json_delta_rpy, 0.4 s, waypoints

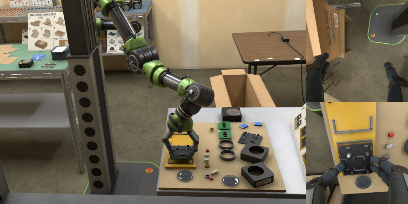R 422 -687 989, 1 0 -100, 100 2 1, 61, tips 0 -38 145, 12 39 147, -12 39 147. L 138 219 982, 34 0 -94, -94 0 -34, 126, tips 0 75 145, 12 -74 147, -12 -74 147. Base. Camera 494 -1816 1762, -13 88 -45, 99 11 -6

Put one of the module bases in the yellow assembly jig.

{"right": {"position": {"x": -1.6, "y": 1.3, "z": -11.1}, "rotation": {"roll": 0.1, "pitch": 0.1, "yaw": -0.5}, "grip": 0.36, "thumb": {"thumb_x": 0.0, "thumb_y": 22.0, "thumb_z": -5.0}, "index": {"index_x": 0.0, "index_y": -18.0, "index_z": -3.2}, "middle": {"middle_x": 0.0, "middle_y": -18.0, "middle_z": -3.2}}, "left": {"position": {"x": -0.1, "y": -0.1, "z": 0.1}}, "base": {"forward": -0.1, "left": -0.1, "turn_left": 0.0}}
